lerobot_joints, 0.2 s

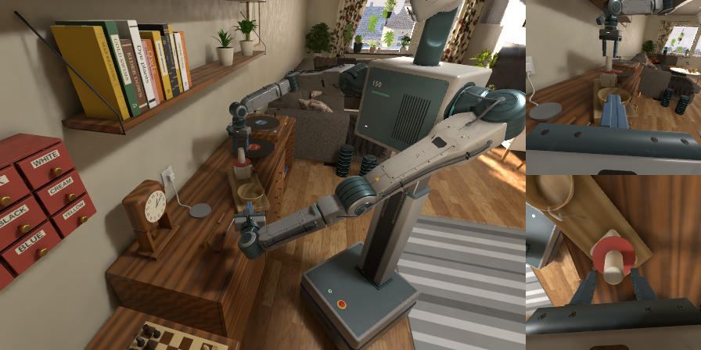R joints -15 79 96 78 -77 148, 416 -630 203, -2 0 -100, 61 -79 -1, 54. L joints 50 -20 14 72 -93 66, 586 -212 178, -43 -90 -4, -90 43 1, 0. Torso joints 847. Camera 915 469 817, -42 -72 -55, -86 50 -1
{"right_j1.pos": -15.2, "right_j2.pos": 79.0, "right_j3.pos": 95.5, "right_j4.pos": 77.7, "right_j5.pos": -76.9, "right_j6.pos": 148.0, "right_grip.pos": 49, "left_j1.pos": 49.5, "left_j2.pos": -20.1, "left_j3.pos": 14.0, "left_j4.pos": 72.2, "left_j5.pos": -92.8, "left_j6.pos": 66.0, "left_grip.pos": 0, "t1.pos": 847.4}

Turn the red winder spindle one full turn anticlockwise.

{"right_j1.pos": -13.1, "right_j2.pos": 73.0, "right_j3.pos": 93.9, "right_j4.pos": 72.3, "right_j5.pos": -78.0, "right_j6.pos": 143.6, "right_grip.pos": 40, "left_j1.pos": 49.7, "left_j2.pos": -20.1, "left_j3.pos": 13.6, "left_j4.pos": 72.3, "left_j5.pos": -92.8, "left_j6.pos": 65.8, "left_grip.pos": 0, "t1.pos": 847.4}
